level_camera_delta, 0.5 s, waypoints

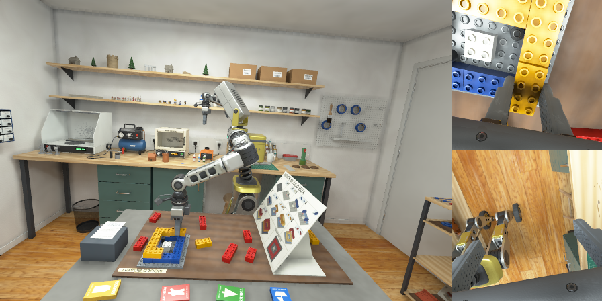R -164 96 1673, 0 100 0, -2 0 100, 110. L -164 500 787, -1 100 0, -4 0 100, 30. Base. Camera 1379, 1 18 98, 100 -7 0

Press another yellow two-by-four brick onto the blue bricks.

L500516500500500500470 B500500500
